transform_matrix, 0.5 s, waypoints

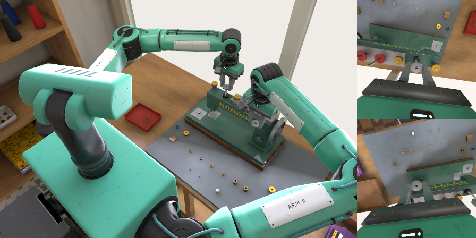R 579 -123 299, 0 0 -100, -1 100 0, 31. L 680 78 282, -1 0 -100, -1 100 0, 31. Base. Camera -33 -382 1068, 44 47 -76, 68 -73 -6
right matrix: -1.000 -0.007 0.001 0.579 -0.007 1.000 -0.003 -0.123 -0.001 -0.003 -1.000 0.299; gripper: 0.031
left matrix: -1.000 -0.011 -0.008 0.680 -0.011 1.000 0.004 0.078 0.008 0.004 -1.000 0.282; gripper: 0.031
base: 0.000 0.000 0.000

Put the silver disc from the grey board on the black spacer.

right matrix: -1.000 -0.007 0.000 0.579 -0.007 1.000 -0.004 -0.123 0.000 -0.004 -1.000 0.299; gripper: 0.000
left matrix: -1.000 -0.011 -0.002 0.681 -0.011 1.000 0.010 0.079 0.002 0.010 -1.000 0.277; gripper: 0.000
